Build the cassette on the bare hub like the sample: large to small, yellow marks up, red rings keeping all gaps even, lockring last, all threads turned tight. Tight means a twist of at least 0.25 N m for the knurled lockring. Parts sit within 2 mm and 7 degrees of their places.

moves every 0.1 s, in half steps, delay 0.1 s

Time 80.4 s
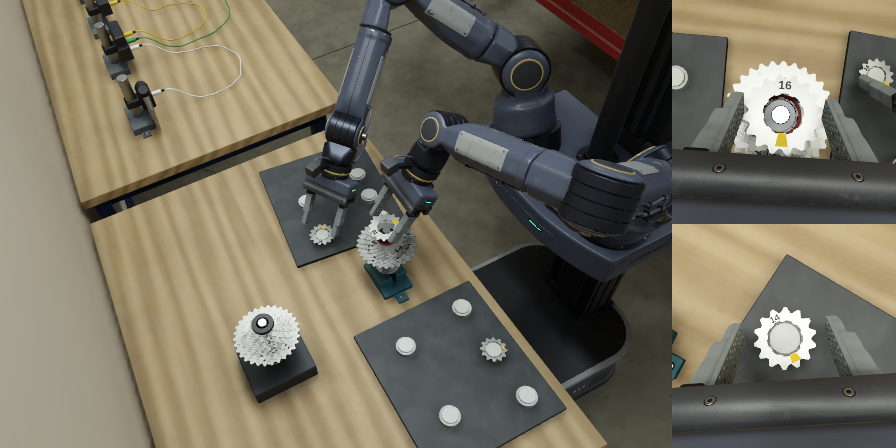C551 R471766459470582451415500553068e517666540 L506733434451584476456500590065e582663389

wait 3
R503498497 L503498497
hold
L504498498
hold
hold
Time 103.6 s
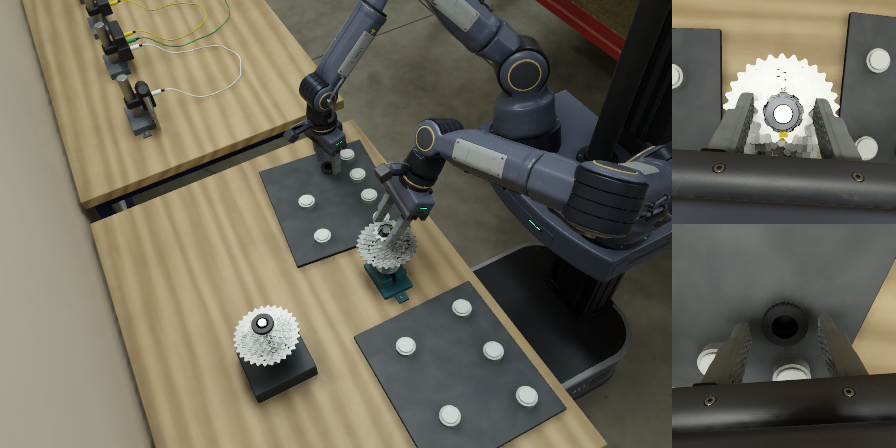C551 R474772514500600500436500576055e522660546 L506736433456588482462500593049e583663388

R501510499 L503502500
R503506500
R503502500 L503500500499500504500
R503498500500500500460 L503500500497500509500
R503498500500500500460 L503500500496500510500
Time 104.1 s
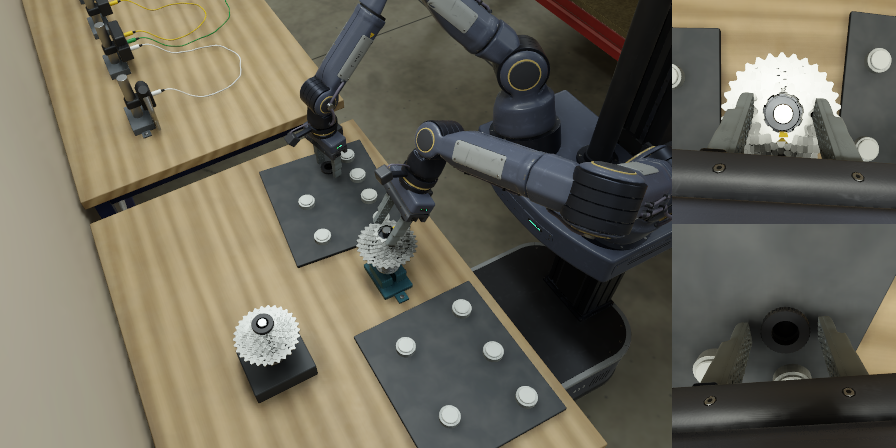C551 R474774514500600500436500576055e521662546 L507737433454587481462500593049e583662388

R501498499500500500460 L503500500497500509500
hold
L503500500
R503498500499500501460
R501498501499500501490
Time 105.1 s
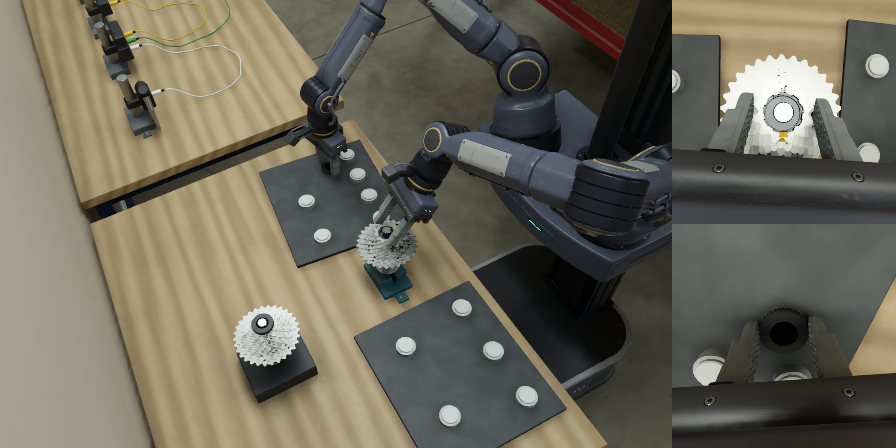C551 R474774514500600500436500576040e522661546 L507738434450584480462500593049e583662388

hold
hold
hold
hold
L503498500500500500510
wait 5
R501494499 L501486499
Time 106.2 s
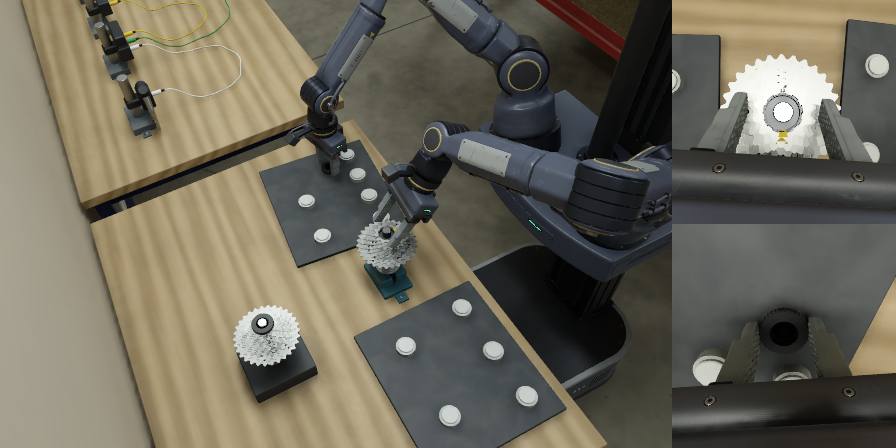C551 R474774514500600500436500576040e522661546 L507738434450584480462500593059e583662388

R501488499 L503458497
R503476497 L507442479500498500500
R506458494501498501500 L515452443
R512444478501490501500 L523470412499496501500e565488460
R524438448500476500500 L527486396499494501500
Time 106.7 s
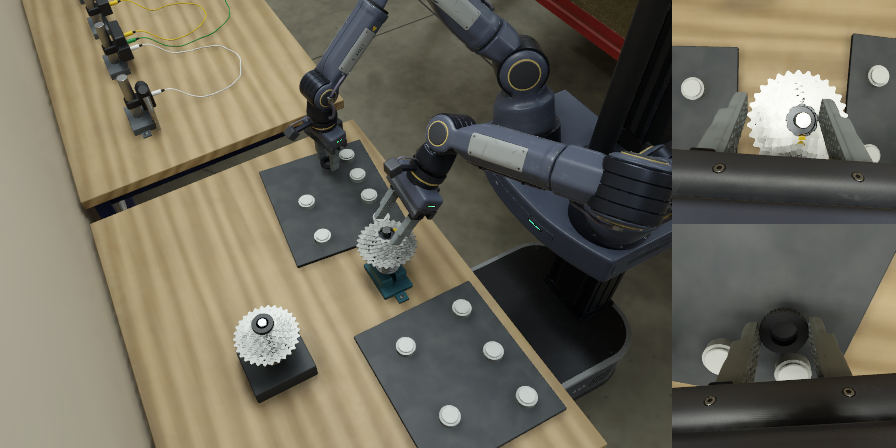C551 R475766512499600500433500574040e525657546 L509727422450584479460500592059e594657384

R532442428501466499500 L527494393500494500500
R536446421501462499500 L525496392500496500500
R536446421499462499500 L526496395499496501500
R535448423499462499500 L526494397499494501500e560502477
R536446421500462500500 L524494402e553506479
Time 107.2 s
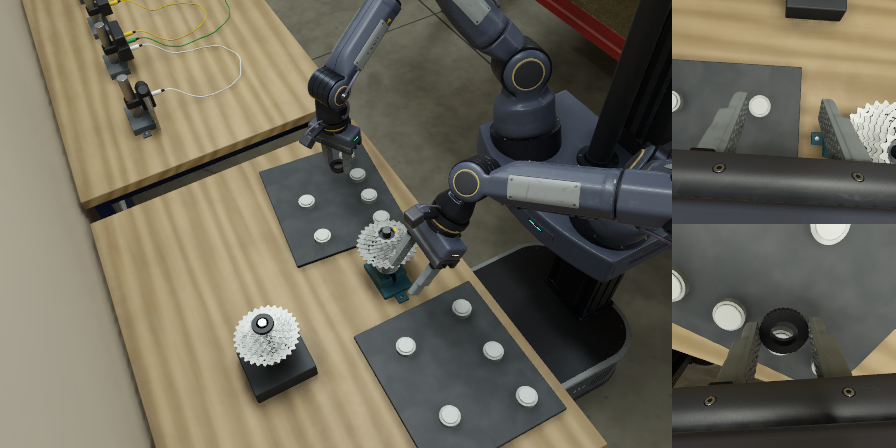C551 R484751491500600500412500547040e529651541 L516726393451584476456500590059e613655376

R535448423500464500500 L520496417500496500500e542504485
R535446420500462500500 L517496436e529504489
R535448423500462500500 L512496459499498501500
R536448421500462500500 L508498474
R535452423499464499500 L504498490500498500500
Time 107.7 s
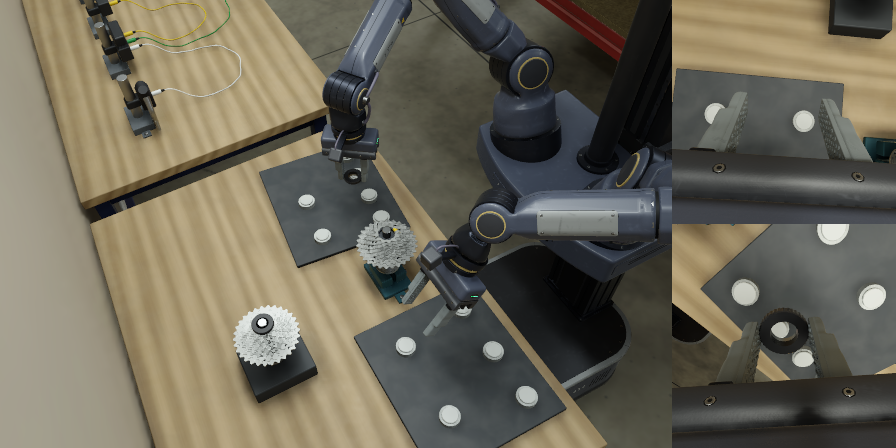C551 R493737469500600501401500513040e530649533 L519725377451583475454500589059e622656374

R536458418499462499500
R536470418500462500500
R537478414499462501500e491510439
R537488414499464501500
R537494417500464500500
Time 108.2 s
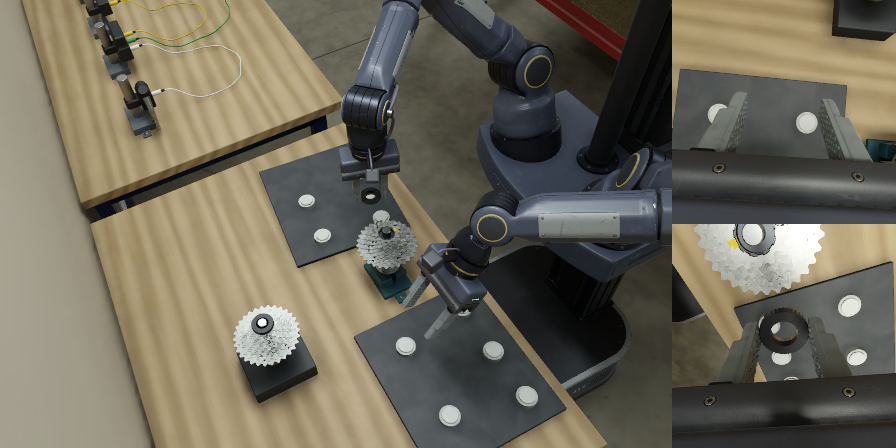C551 R503729446500600500403500477040e527652518 L519725377451584475454500589059e621656374

R533502427500470500500
R524508448499478499500
R515514473499488499500
R505516491 L502498504
R503510500499498501500
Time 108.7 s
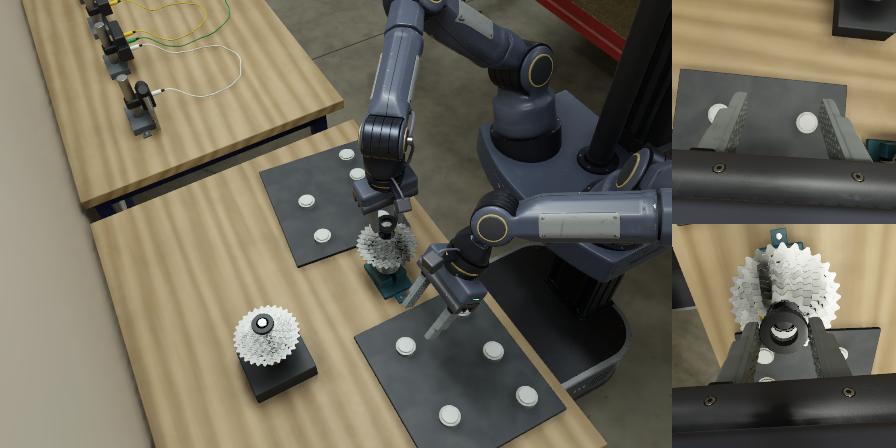C551 R508732433501600500408501460040e525656508 L519725377451584475454500589059e621656374

R500500503
hold
hold
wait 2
R500500506 L499498504
hold
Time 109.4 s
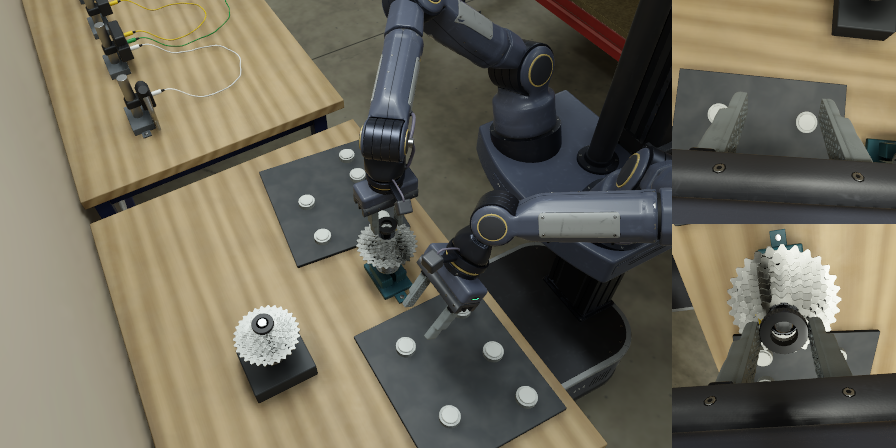C551 R508732434500600500409500459040e525656508 L519725377451584475454500589059e621656374

hold
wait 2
R501502501
R503508500
R503510500
R501510501
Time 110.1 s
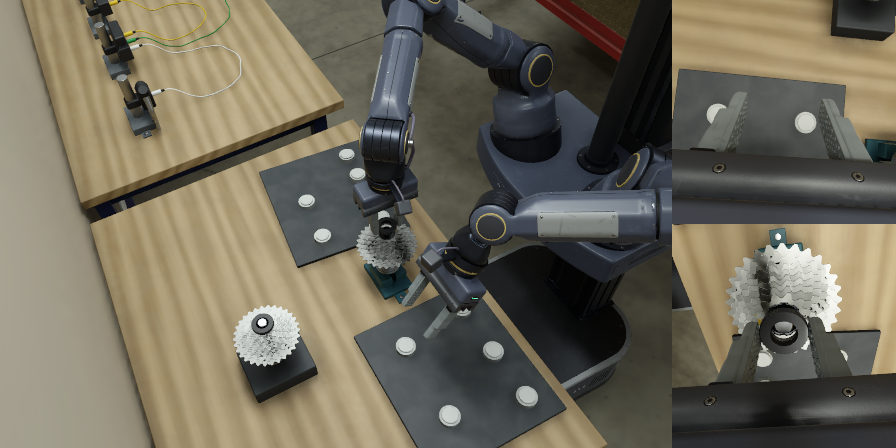C551 R508734433500600500409500459040e525657508 L519725377451584475454500589059e621656374

R500510503
R500510503
R501508501
R501506501
R503504503
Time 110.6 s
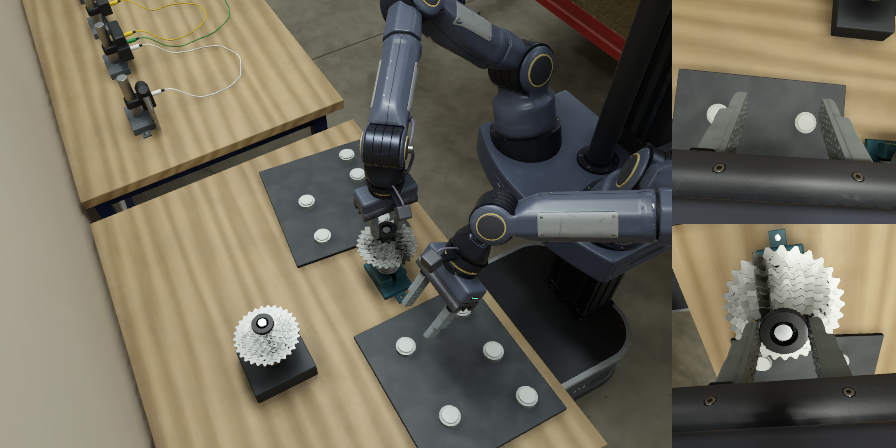C551 R508736433500600500409500459040e524658508 L519725377451584475454500589059e621656374

R502504504
R500502503
hold
hold
R500500503500546500500
R500500503500592500500
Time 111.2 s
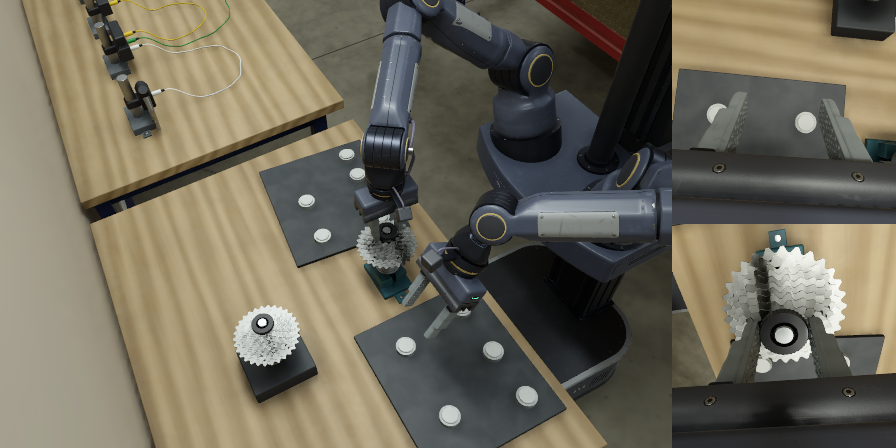C551 R508737433500600500407500463040e524657507 L519725377451584475454500589059e621656374

R500500503500606500500
R501500501500606500500
R503500503500608500500
R503500503500610500500e524482484
R503500503500606500500
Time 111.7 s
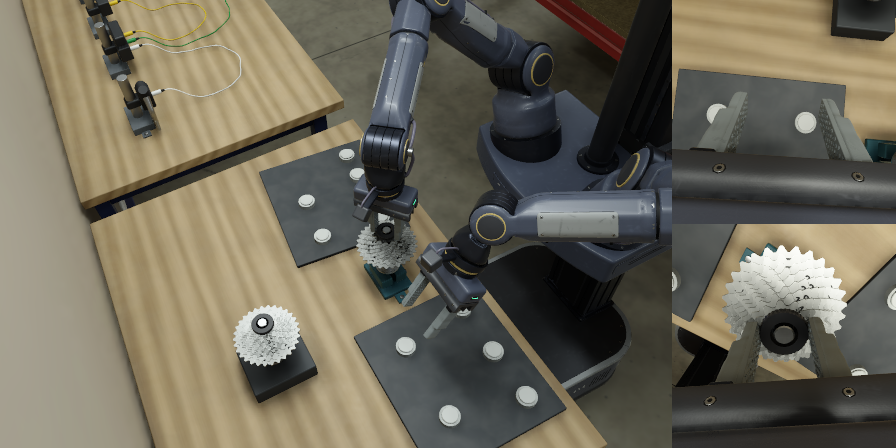C551 R508737433500600500420500559040e530652504 L519725377451584475454500589059e621656374

R503500503500606500500e511494491
R503500503500608500500e504500496
R504500501500606500500e500502497
R504500501500608500500e497502497
R504500501500608500500e500502497
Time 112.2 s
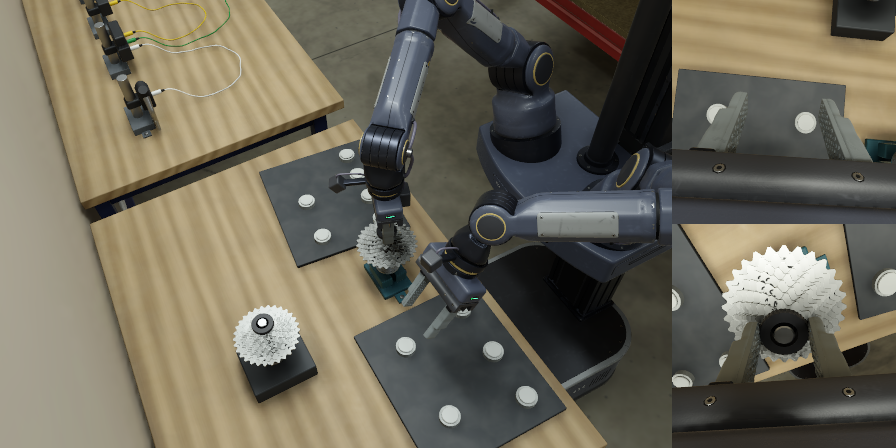C551 R508737434500600500508500600040e532651503 L519725377451584475454500589059e621656374

R503500500500606500500e497504497 L503500503
R503500500500608500500e498502496
R503500500500608500500e498502496
R503500500500610500500
R503500500500606500500
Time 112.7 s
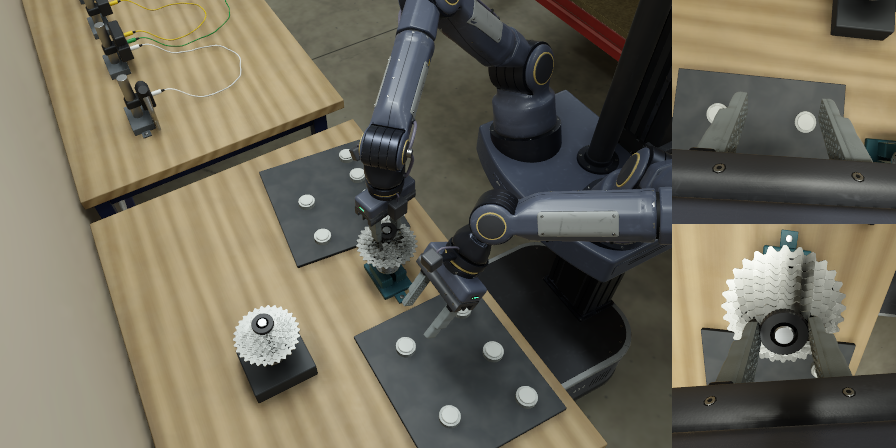C551 R508737434500600501589500545040e533651503 L519725378451584475454500589059e621656374

R501500499499598501510
R501500499499564501508
R501500499499524501500
hold
R501500501500492500500
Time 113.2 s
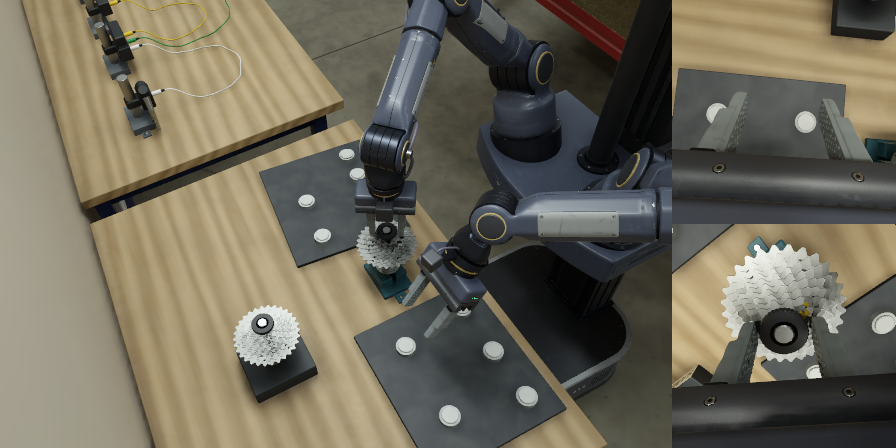C551 R508737433500600500599500489047e536649501 L519725377451584475454500589059e621656374

R501498501500454500500
R500498503500412500500
R500498503500392500500
R500500503500394500500
R501500501500392500500
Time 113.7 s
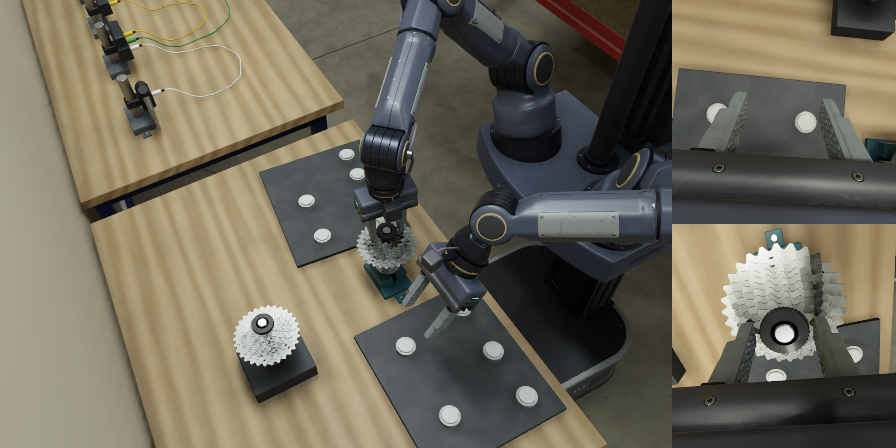C551 R508737433500600500586500551048e531652504 L519725377451584475454500589059e621656374

R501498501500390500500
R500498503500390500500
R502498504500392500500
R503498503499392499500
R501498501499392499500
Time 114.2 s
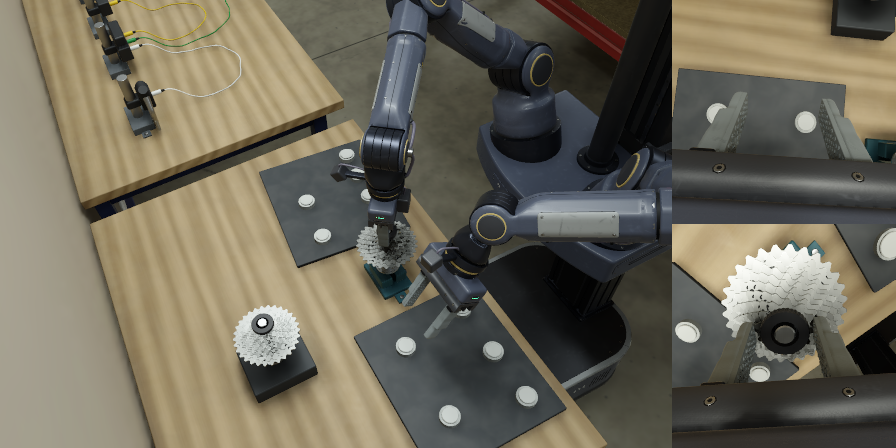C551 R508737434500600500501500600048e525657507 L519725377451584475454500589059e621656374

R501500501500392500500
R501500501500390500500
R501498501500392500500
R500498503500390500500
R500500503500390500500
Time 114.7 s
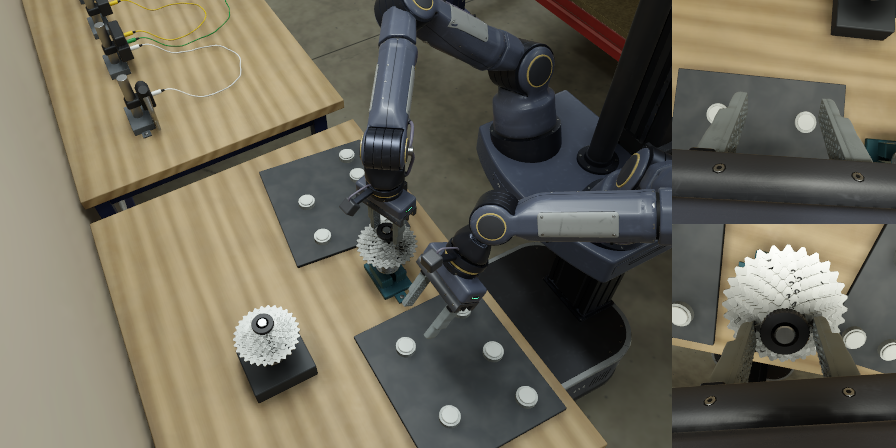C551 R508737433500600501415500552048e520662509 L519725377451584475454500589059e621656374

R501500501499392499500
R503498503499390499500
R502498504500390500500
R501498501500392500500
R501500501500392500500
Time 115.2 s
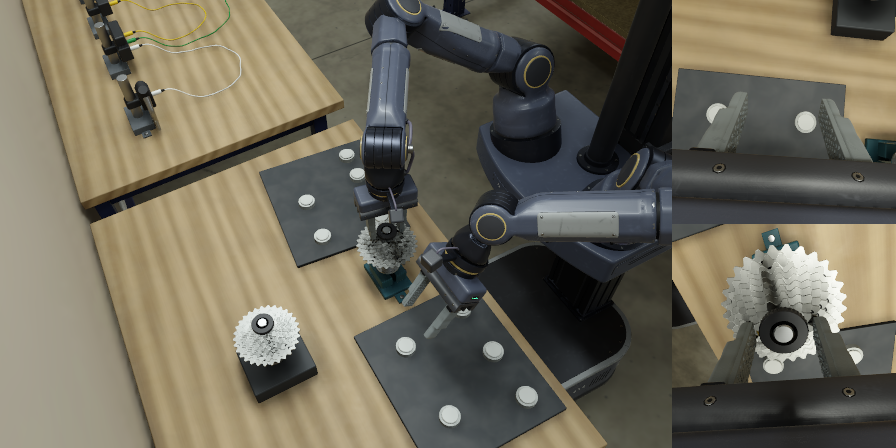C551 R508737434500600500411500454048e515668511 L519725377451584475454500589059e621656374

R501500501500390500500
R503500503500392500500
R500498503500390500500
R501498501500390500500
R501498501500390500500
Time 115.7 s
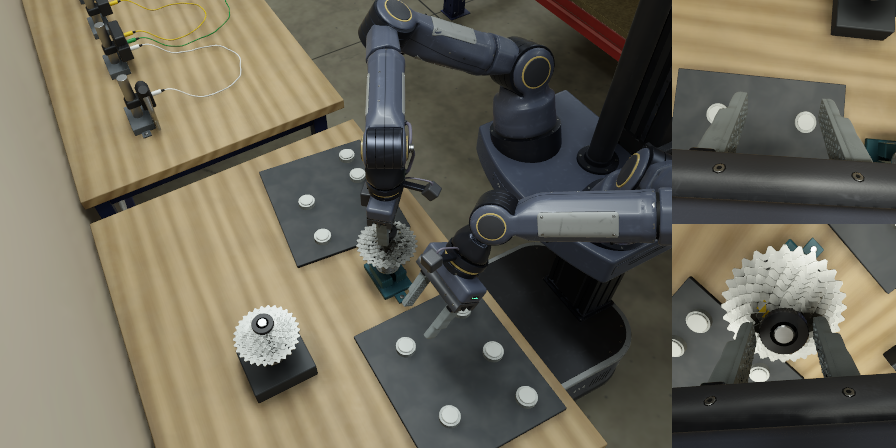C551 R508737434500600500494500400048e512674512 L519725377451584475454500589059e621656374

R500498503500392500500
R503500503500394500500
R501500501500398500500
R500498503500438500500
R501498501500478500500
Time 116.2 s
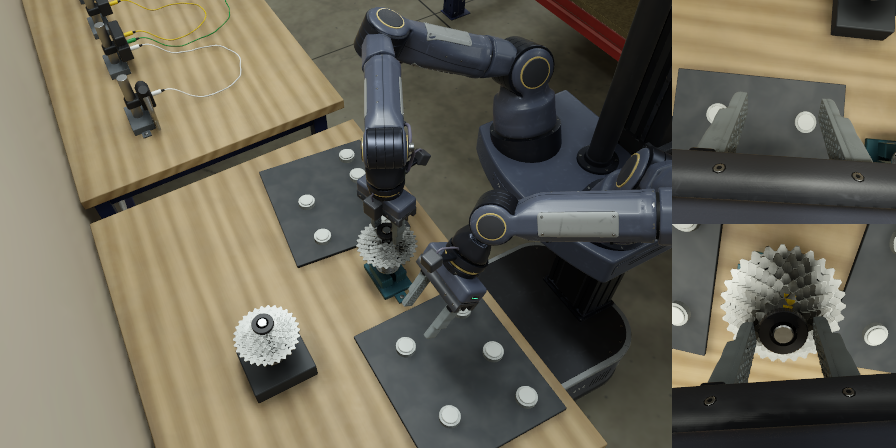C551 R508737434500600500578500438048e510679512 L519725377451584475454500589059e621656374

hold
R501500501500500500460
R501498501500502500460
R501498501500502500460
hold
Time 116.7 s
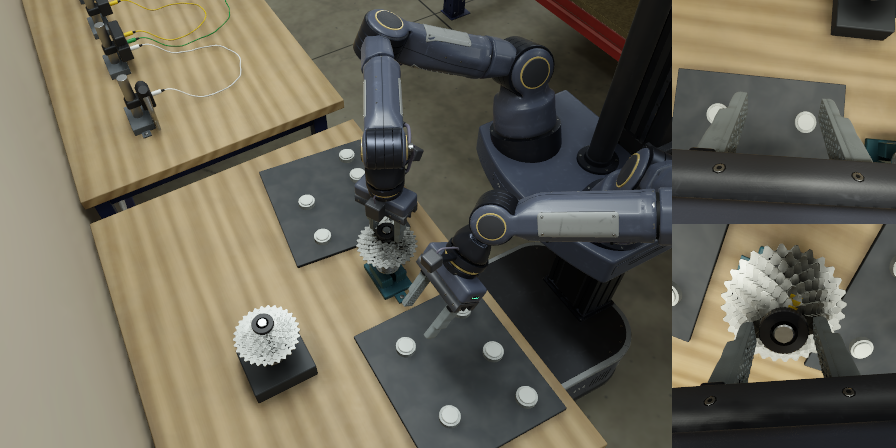C551 R508737434500600500581500441047e510679512 L519725377451584475454500589059e621656374

R500500503500500500460
hold
hold
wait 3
R501500501500546500500
R501500501500592500500
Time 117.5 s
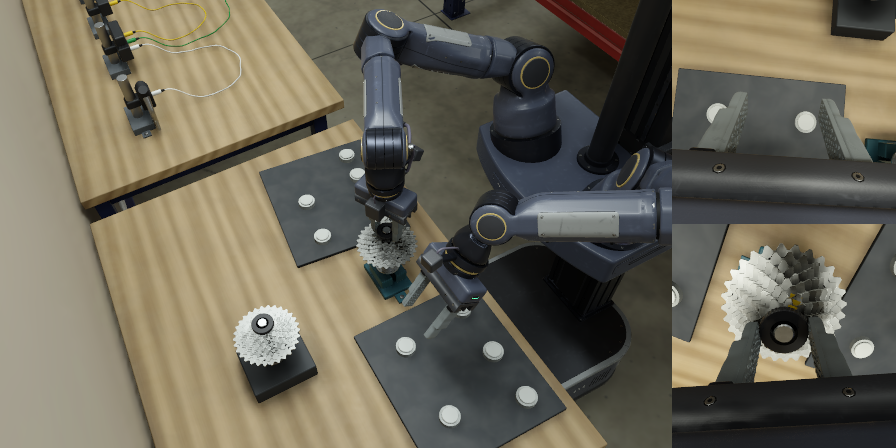C551 R508737434500600500572500431040e510678512 L519725377451584475454500589059e621656374

R501500501500608500500e507486498
R503500503500610500500
R501500501500608500500
R501500501500610500500
R501500501500608500500
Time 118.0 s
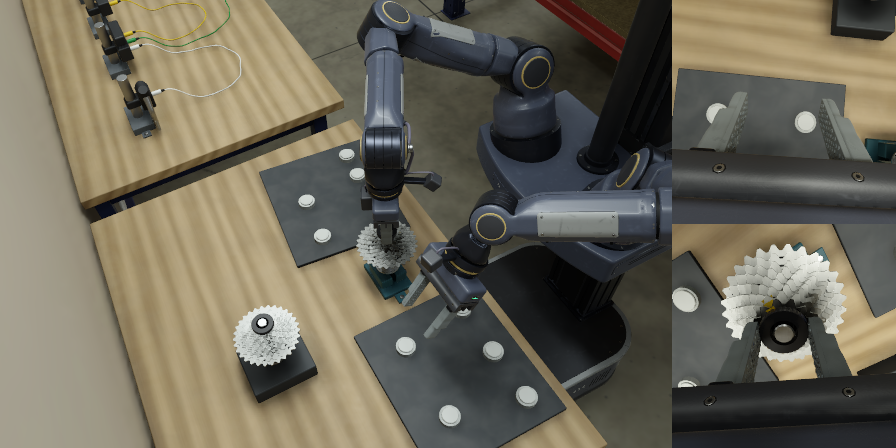C551 R508737434500600500479500402040e513673512 L519725378451584475454500589059e621656374

R501500501500610500500
R501500501501608501500
R501500501501606501500
R501500501500610500500
R501500501499608501500
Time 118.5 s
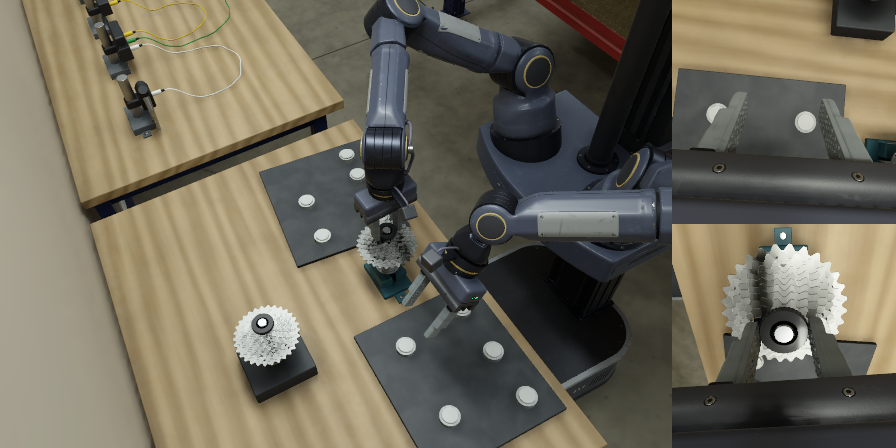C551 R508737434500600500405500468040e517666511 L519725377451584475454500589059e621656374

R501500501500610500500
R501500501500608500500
R501500501499608501500
R501500501500610500500
R501500501501608501500
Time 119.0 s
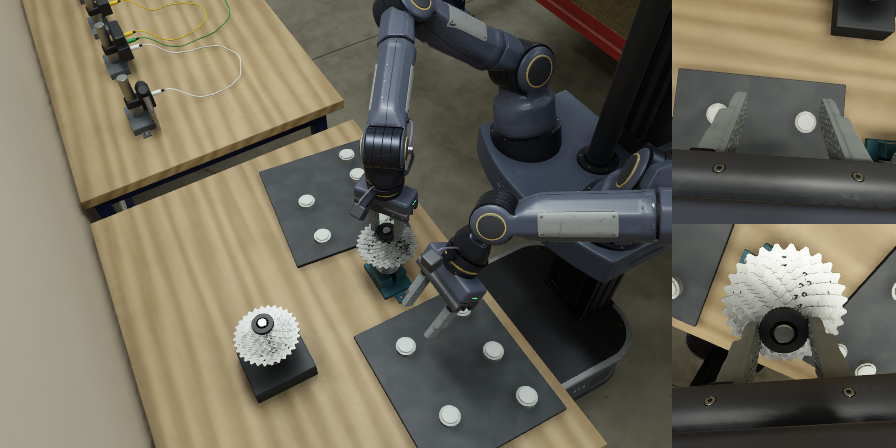C551 R508737434500600500424500565040e522660509 L519725377451584475454500589059e621656374

R501500501501610501500
R501500501501610501500
R501500501501610501500
R501500501501610501500
R500500503501610501500
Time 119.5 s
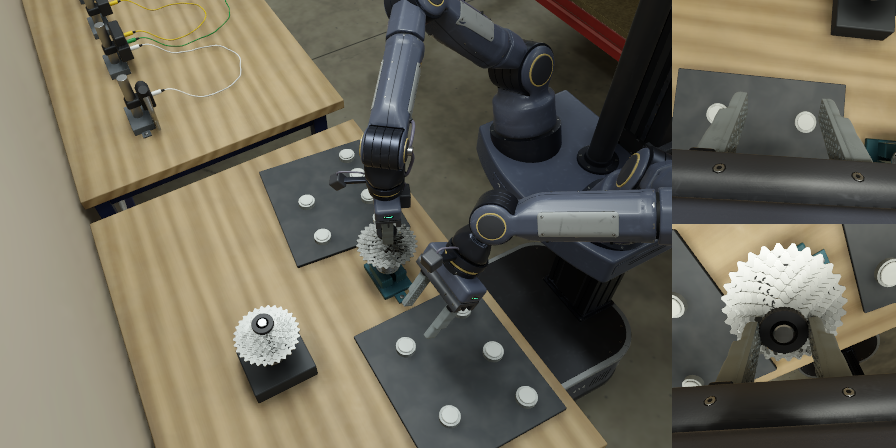C551 R508737434500600500516500599040e527655506 L519725377451584475454500589059e621656374

R500500503500608500500
R500500503500610500500
R500500503500610500500
R500500503500610500500
R500500503500610500500
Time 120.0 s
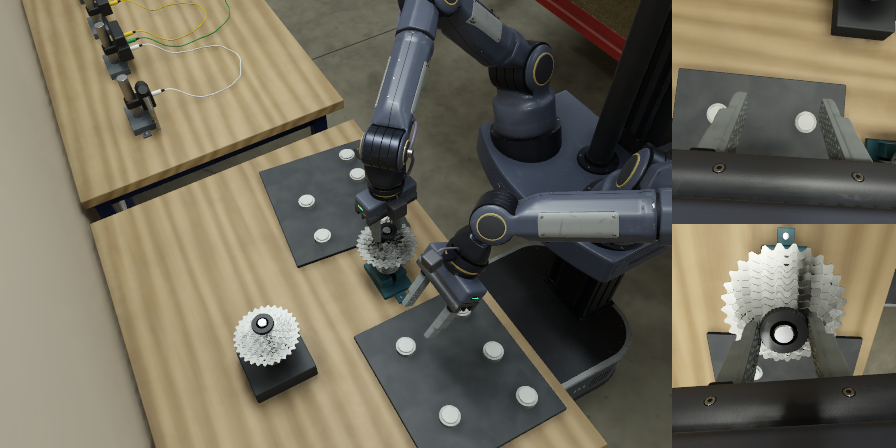C551 R508737434500600500593500537040e533650503 L519725377451584475454500589059e621656374

R500500503501600499510
R500498503501566499508
hold
hold
hold
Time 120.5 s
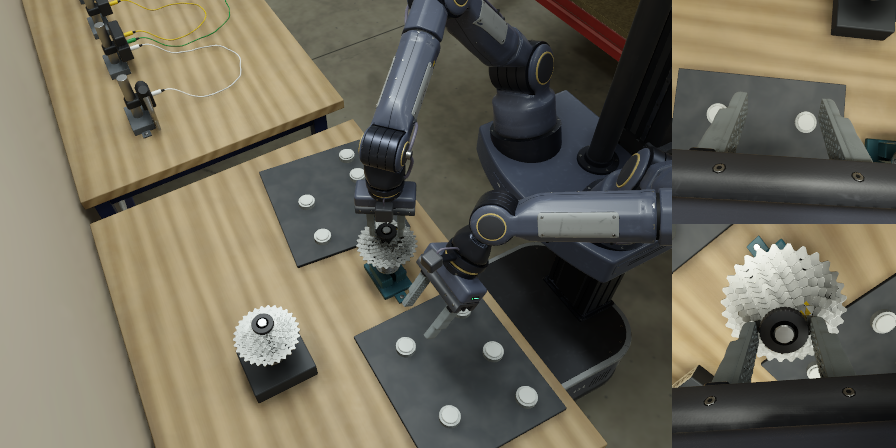C551 R508737434500600500599500489048e536649501 L519725377451584475454500589059e621656374

hold
R504500501500492500500
R503500503500456500500
R501500501500416500500
R500498503500398500500
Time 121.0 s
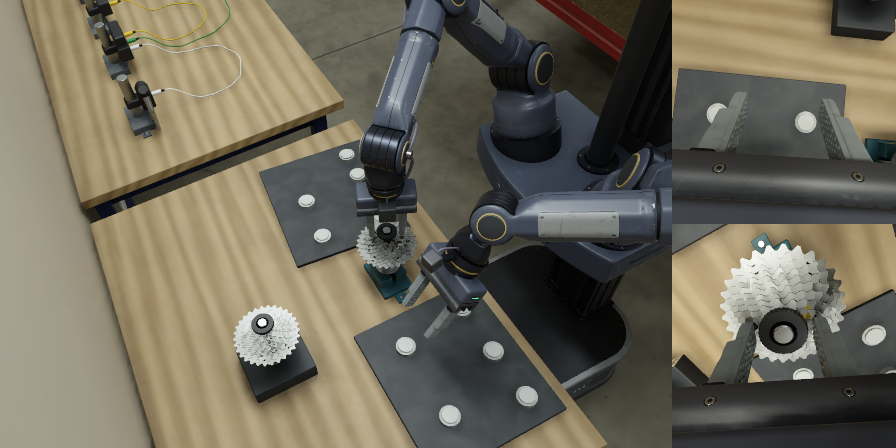C551 R508738434500600501598500521048e534650502 L519725377451584475454500589059e621656374

R500498503499392501500
R501498501499394501500
R501498501500396500500
R501498501500396500500
R500500503500394500500
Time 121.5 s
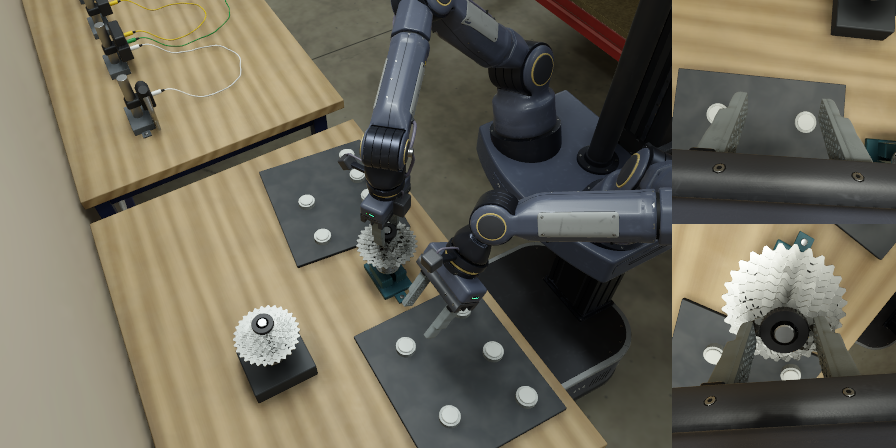C551 R508737434500600500534500594048e528654506 L519725377451584475454500589059e621656374

R503500503500392500500
R501498501500392500500
R501498501500392500500
R501500501500392500500
R503500503500392500500
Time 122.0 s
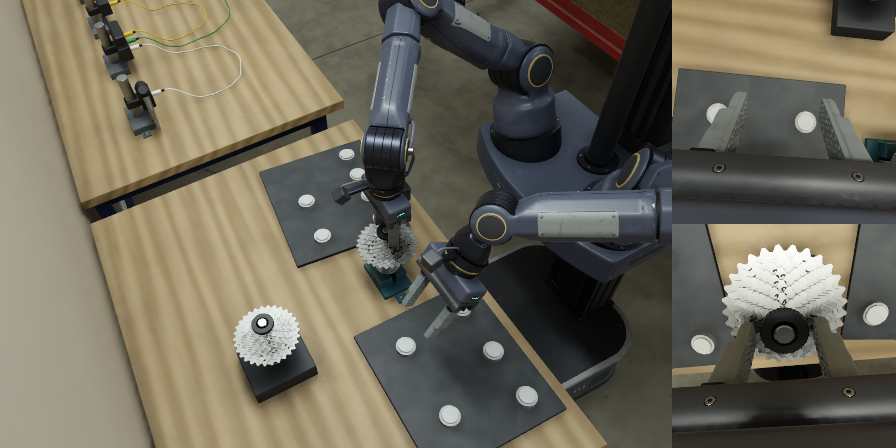C551 R508737434500600500438500579048e522660508 L519725377451584475454500589059e621656374

R500498503500394500500
R500498503500396500500
R501498501500394500500
R501498501500392500500
R501500501500392500500
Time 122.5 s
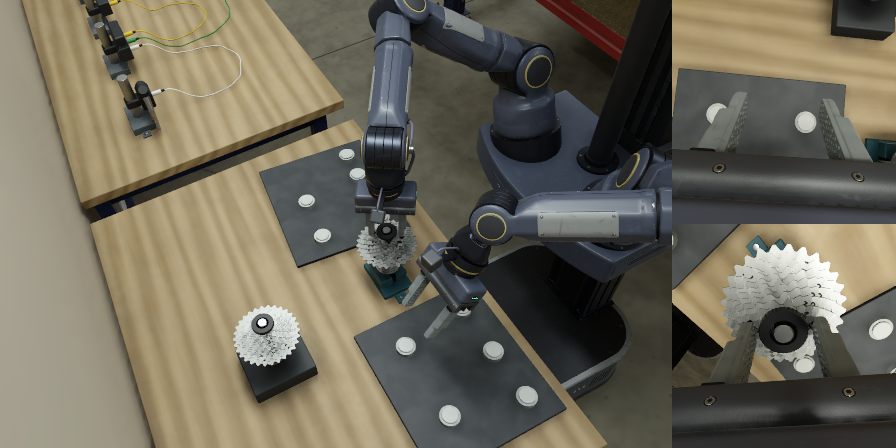C551 R508737434500600500400500490048e518665510 L519725377451584475454500589059e621656374

R500500503500394500500
R503498503501394499500
R503498503501394499500
R501498501500394500500
R501500501500392500500
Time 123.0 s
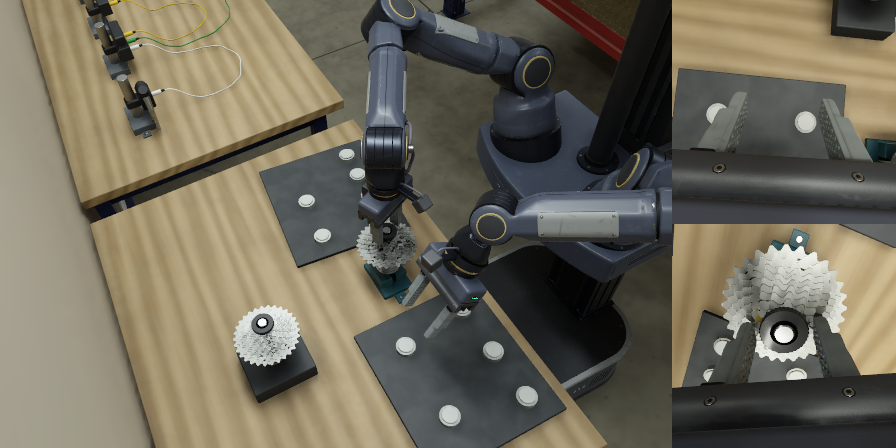C551 R508737434500600500455500411048e514671511 L519725377451584475454500589059e621656374

R501498501500394500500
R501498501500394500500
R501500501500400500500
R501500501500440500500
R501498501500478500500
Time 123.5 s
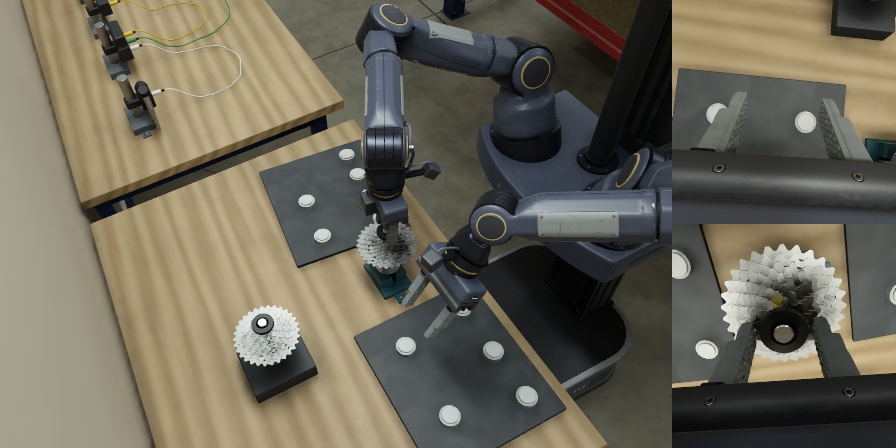C551 R508737434500600500539500408048e511676512 L519725377451584475454500589059e621656374

hold
R501498501500502500460
R501500501500502500460
R500500503500500500460
hold
